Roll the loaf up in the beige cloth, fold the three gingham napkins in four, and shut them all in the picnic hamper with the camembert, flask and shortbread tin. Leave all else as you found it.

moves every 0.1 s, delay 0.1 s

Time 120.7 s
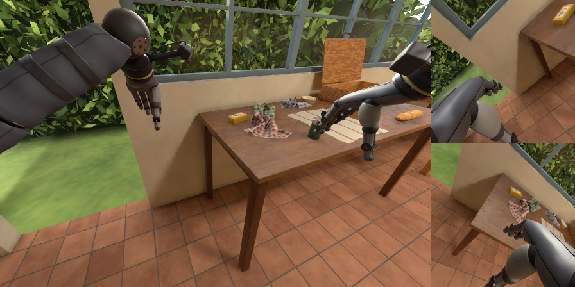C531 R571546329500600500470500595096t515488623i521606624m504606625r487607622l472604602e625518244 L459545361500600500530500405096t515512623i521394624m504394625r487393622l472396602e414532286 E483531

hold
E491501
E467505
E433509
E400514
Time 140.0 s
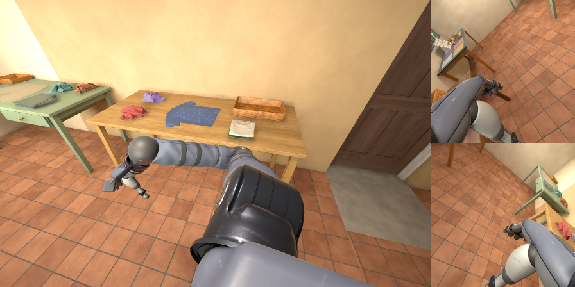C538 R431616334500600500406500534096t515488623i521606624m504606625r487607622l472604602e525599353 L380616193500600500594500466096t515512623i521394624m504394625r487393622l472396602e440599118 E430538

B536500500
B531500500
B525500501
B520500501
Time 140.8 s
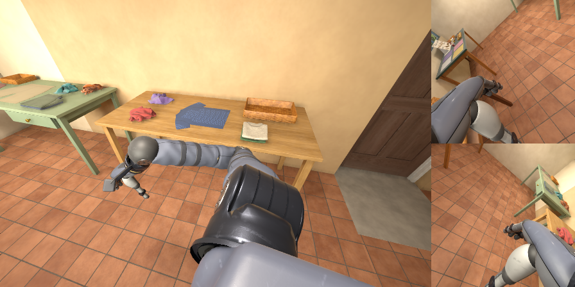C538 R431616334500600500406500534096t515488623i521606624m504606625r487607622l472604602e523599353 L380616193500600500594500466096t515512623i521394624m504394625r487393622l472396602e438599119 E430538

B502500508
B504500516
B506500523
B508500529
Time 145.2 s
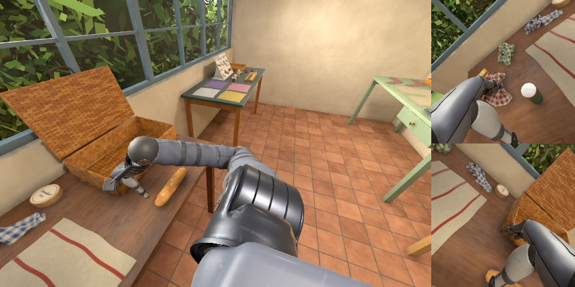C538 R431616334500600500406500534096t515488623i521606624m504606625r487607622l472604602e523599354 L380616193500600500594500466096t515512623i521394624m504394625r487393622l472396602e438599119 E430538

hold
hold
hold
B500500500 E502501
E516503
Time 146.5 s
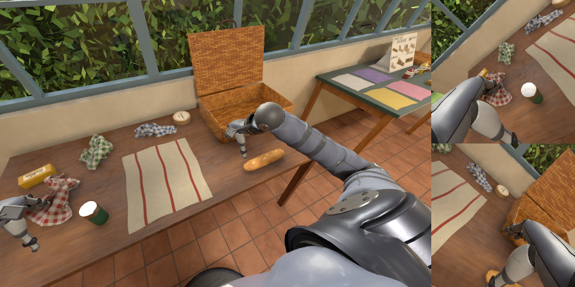C548 R530613354500600500460500592096t515488623i521606624m504606625r487607622l472604602e607596300 L392613294500600500540500408096t515512623i521394624m504394625r487393622l472396602e378596201 E477547

E592519
E557511
hold
hold
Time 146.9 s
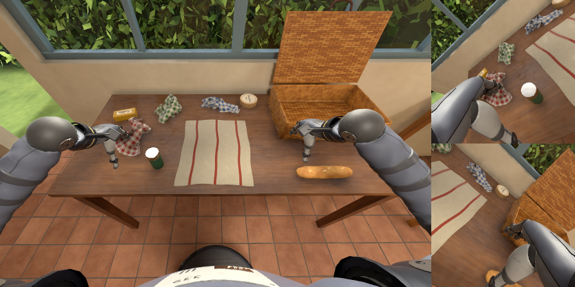C552 R574611335500600500498500600096t515488623i521606624m504606625r487607622l472604602e626594257 L424611332500600500502500400096t515512623i521394624m504394625r487393622l472396602e376595251 E499552

hold
hold
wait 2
R502501500t500503501i500497501m500497500r500497500l500498501
R506504500t500505501i500495501m500495500r500495500l500497502
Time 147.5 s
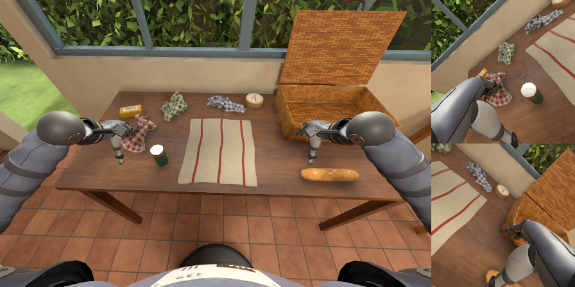C552 R576611334500600500500500600096t515488623i521606624m504606625r487607622l472604602e626594254 L426611333500600500500500400096t515512623i521394624m504394625r487393622l472396602e377594254 E500552

R514509499m500495500r500495500
R522515499i500498500m500499500r500496500l500498501
R528518499500501500500t500506501i500497500m500499500r500498500l500498501
R530520499t500501500i500499500m500498500
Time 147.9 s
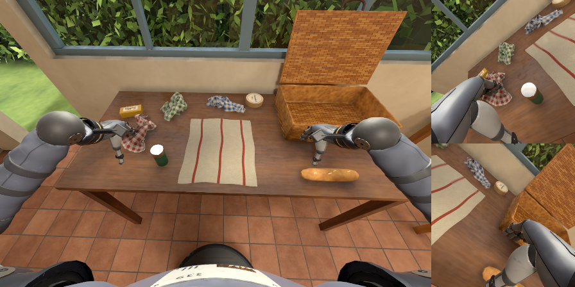C552 R583616333500600500500500600093t515493624i521600625m504602625r488600622l472601604e629592248 L426611333500600500500500400096t515512623i521394624m504394625r487393622l472396602e377594254 E500552

R530521500
R530521500
R531521499500501500500
R531521499
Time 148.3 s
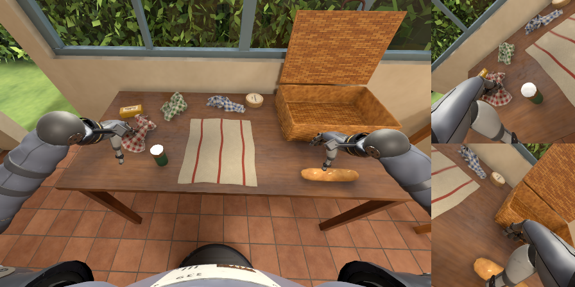C552 R597625333500600499501501600090t515494624i521599625m504600625r488600622l472600605e632589238 L426611333500600500500500400096t515512623i521394624m504394625r487393622l472396602e377594254 E500552

R531521499
R531520499
R531520499501501499500
R530520499
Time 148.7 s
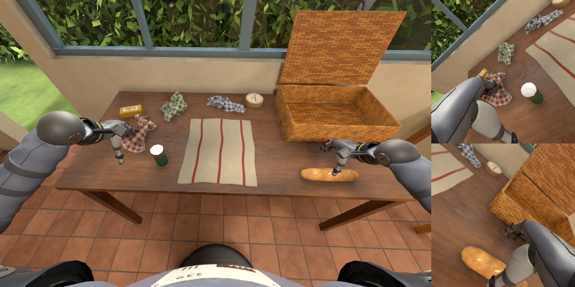C552 R608633333500600499502501600090t515494624i521599625m504600625r488600622l472600605e632588232 L426611333500600500500500400096t515512623i521394624m504394625r487393622l472396602e377594254 E500552

R528520499500501500500
R525518500
R517512500
R508506500
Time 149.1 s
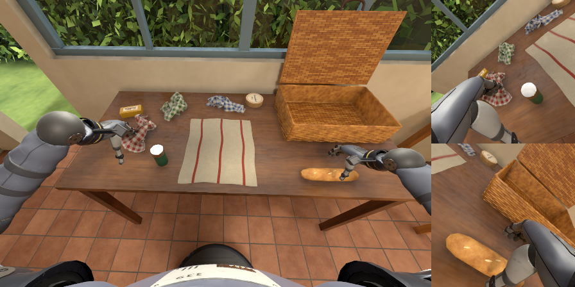C552 R622642333499600500503500600090t515494624i521599625m504600625r488600622l472600605e631589230 L426611333500600500500500400096t515512623i521394624m504394625r487393622l472396602e377594254 E500552

hold
R501500499
hold
R500500500
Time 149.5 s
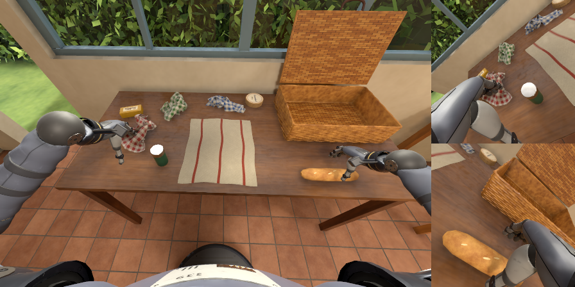C552 R623643333500600500503500600090t515494624i521599625m504600625r488600622l472600605e631589229 L426611333500600500500500400096t515512623i521394624m504394625r487393622l472396602e377594254 E500552

hold
R500501500
R500503500
R500509500
R500514500
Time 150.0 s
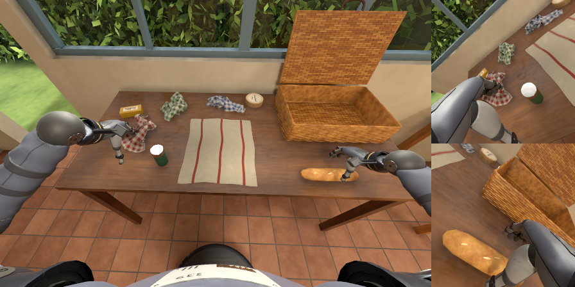C552 R623644333500600500503500600090t515494624i521599625m504600625r488600622l472600605e631589229 L426611333500600500500500400096t515512623i521394624m504394625r487393622l472396602e377594254 E500552

R500517500
R500519501
R499519501
R499519500
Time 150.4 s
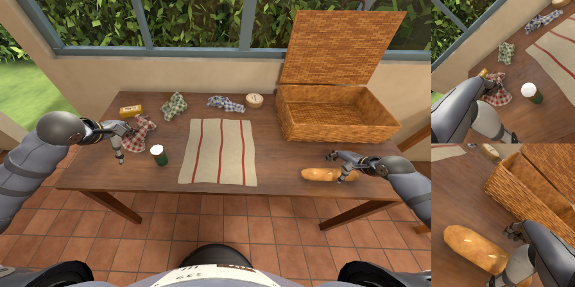C552 R623652333500600500503500600090t515494624i521599625m504600625r488600622l472600605e629592230 L426611333500600500500500400096t515512623i521394624m504394625r487393622l472396602e377594254 E500552

R500518500
R500516500
R500511500
R500506500
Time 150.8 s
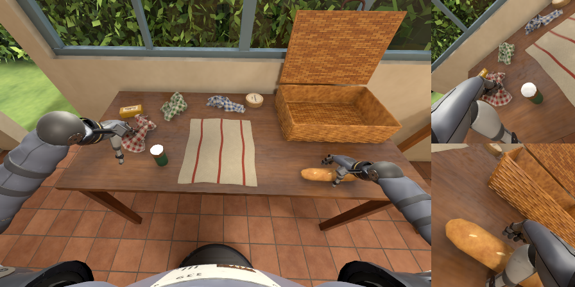C552 R623659333500600500503500600090t515494624i521599625m504600625r488600622l472600605e627596230 L426611333500600500500500400096t515512623i521394624m504394625r487393622l472396602e377594254 E500552

hold
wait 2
Rt500509500i500491500m500492500r500492500l500497502
Rt500513500i500488500m500488500r500488500l501494503
Rt500512500i500489500m500488500r500488500l501492504
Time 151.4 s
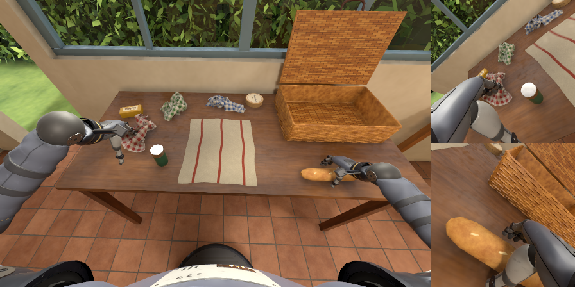C552 R623660333500600500503500600086t515496624i521597626m504598625r488598622l472599605e627597231 L426611333500600500500500400096t515512623i521394624m504394625r487393622l472396602e377594254 E500552

Rt500512500i500488500m500488500r500488500l500489503
Rt500512500i500488500m500488500r500488500l500489502
Rt500511500i500488500m500488500r500488500l500487500
Rt500499500i500501500m500501500r500496500l500493500
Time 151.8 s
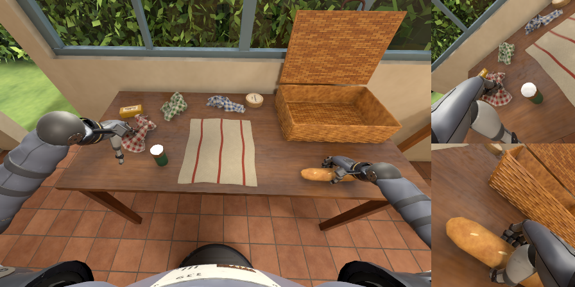C552 R623660333500600500503500600053t515512625i521580626m504581625r488581622l472586609e627597231 L426611333500600500500500400096t515512623i521394624m504394625r487393622l472396602e377594254 E500552

Rt500507499i500499499m500502499
Rt500515498i500496499m500501499
Rt500516498i500493499m500497499r500497499
R500500500t500516498i500489499m500494500
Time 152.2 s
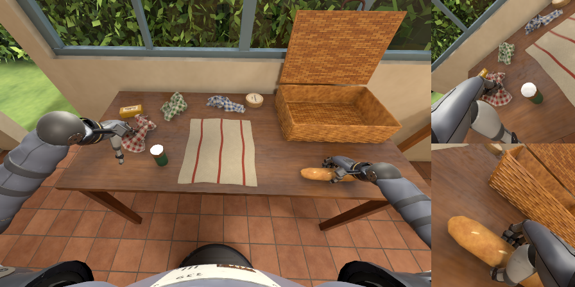C552 R623660333500600500503500600050t516515624i521579625m504580625r487579622l472579609e627597231 L426611333500600500500500400096t515512623i521394624m504394625r487393622l472396602e377594254 E500552

Rt500515498i500488499m500493500l500496500
Rt500516498
Ri500489499m500494499r500497500l500496500
Rt501517497r500497500
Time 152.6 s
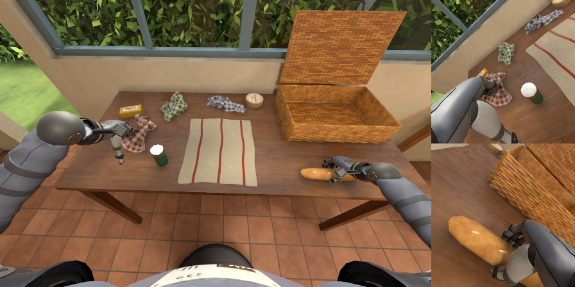C552 R623660333500600500503500600045t516517624i521577625m504577625r487577621l472576609e627597231 L426611333500600500500500400096t515512623i521394624m504394625r487393622l472396602e377594254 E500552

Ri499489498r500497500l500498500
hold
Rt500515497r500497500
hold
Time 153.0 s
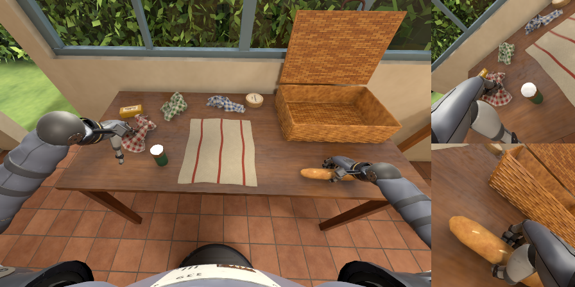C552 R623660333500600500503500600042t516519624i521575625m504576625r487575621l472573609e627597231 L426611333500600500500500400096t515512623i521394624m504394625r487393622l472396602e377594254 E500552

Rr501497500
hold
Rt500515497i500489498m500494499r500496499l500498500
hold
hold
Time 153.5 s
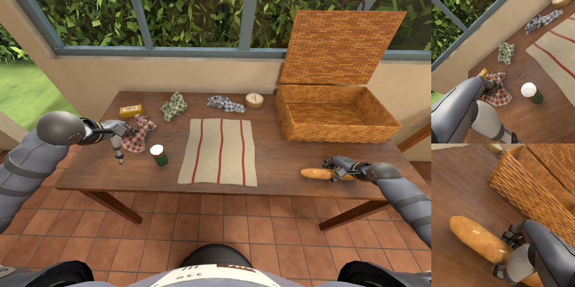C552 R623660333500600500503500600040t516520624i520575625m504575625r488574622l472573609e627597231 L426611333500600500500500400096t515512623i521394624m504394625r487393622l472396602e377594254 E500552

R500498500t500514498i500491499m500496499
R500495500t500512498i500492499
R500489500t500511498
R500484500t500510498i500493499m500497499
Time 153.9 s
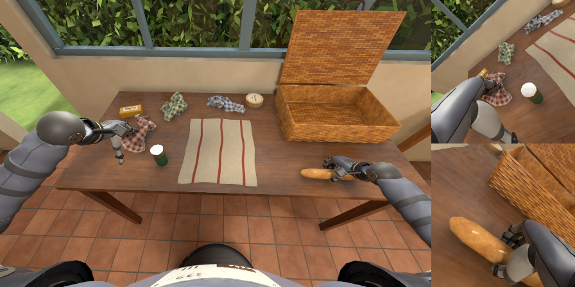C552 R623659333500600500503500600039t516520624i521574625m504574625r487573621l472571609e627597230 L426611333500600500500500400096t515512623i521394624m504394625r487393622l472396602e377594254 E500552

R499480500r500498500
R496479500t500509499i500494499
R488482503
R478487504
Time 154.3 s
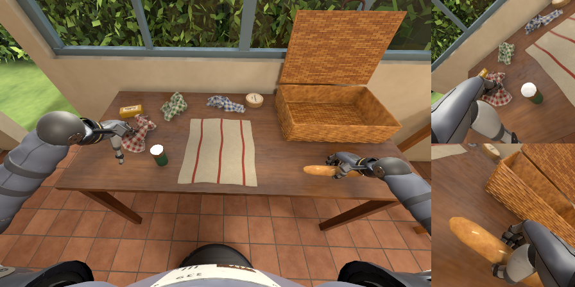C552 R622651333500600500503500600039t516520624i521574625m504574625r487573621l472571609e629593230 L426611333500600500500500400096t515512623i521394624m504394625r487393622l472396602e377594254 E500552

R469490506m501498500
R464492507
R463492508
R463492508
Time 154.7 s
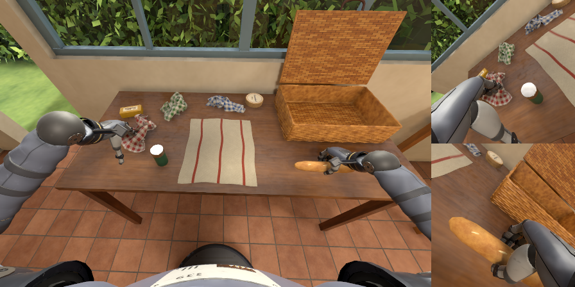C552 R610647335500600500503500600039t516520624i521574625m504574625r487573622l472571609e627596233 L426611333500600500500500400096t515512623i521394624m504394625r487393622l472396602e377594254 E500552

R463493508
R462493508
R462493508
R463493508
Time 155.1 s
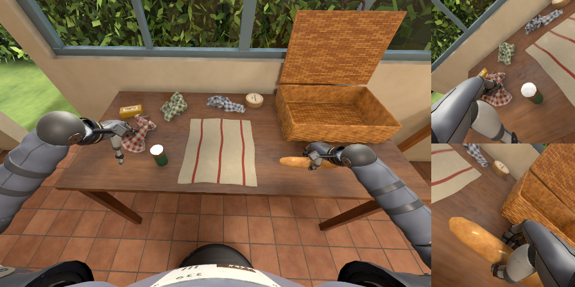C552 R594644339500600500503500600039t516519624i521574625m504574625r487573622l472571609e623603240 L426611333500600500500500400096t515512623i521394624m504394625r487393622l472396602e377594254 E500552

R463495508
R463497509
R463498510
R463500511
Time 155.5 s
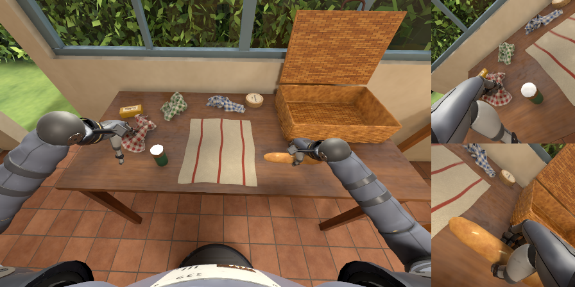C552 R578642343500600500503500600039t516519624i521574625m504574625r487573622l472571609e615610249 L426611333500600500500500400096t515512623i521394624m504394625r487393622l472396602e377594254 E500552

R463501511
R463501511
R463501511
R463501511
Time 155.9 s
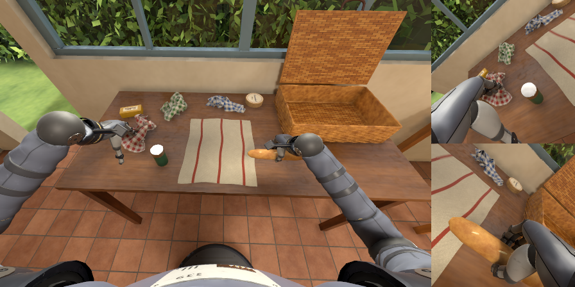C552 R562642347500600500503500600039t516519624i521574625m504574625r487573622l472571609e604616258 L426611333500600500500500400096t515512623i521394624m504394625r487393622l472396602e377594254 E500552

R463500510
R463500511
R463501511
R463501511
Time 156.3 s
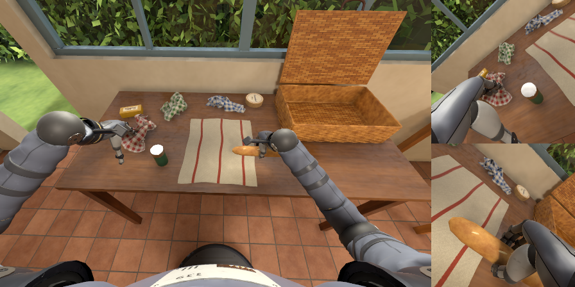C552 R546643352500600500503500600039t516519624i521574625m504574625r487573622l472571609e592620267 L426611333500600500500500400096t515512623i521394624m504394625r487393622l472396602e377594254 E500552

R463501510
R463501511
R464501511
R464501510e473497517
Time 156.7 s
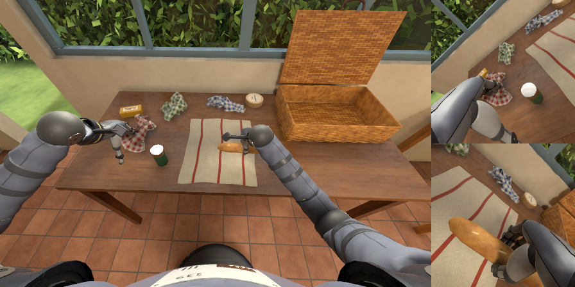C552 R530644357500600500503500600039t516519624i521574625m504574625r487573622l472571609e580622275 L426611333500600500500500400096t515512623i521394624m504394625r487393622l472396602e377594254 E500552

R464502509e481492519
R467504509e484492518
R472508507e483496512
R475512504e482500505
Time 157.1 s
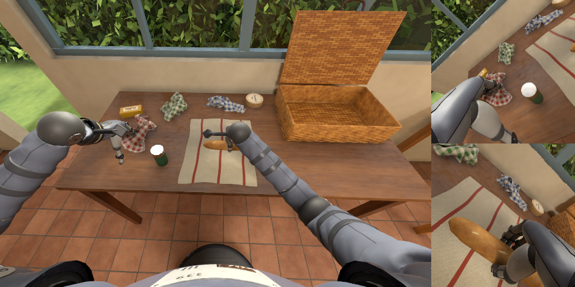C552 R515645361500600500503500600039t516519624i521574625m504574625r487573622l472571609e570619282 L426611333500600500500500400096t515512623i521394624m504394625r487393622l472396602e377594254 E500552

R478513502e483500502
R481512501
R488508501
R495505501
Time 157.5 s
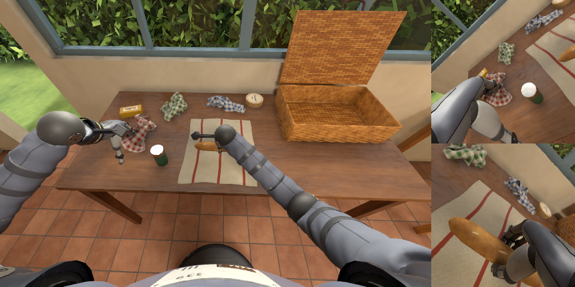C552 R505650362500600499503501600039t516519624i521574625m504574625r487573622l472571609e563619284 L426611333500600500500500400096t515512623i521394624m504394625r487393622l472396602e377594254 E500552

R498501500t499509499m499497499r501498500
hold
hold
hold
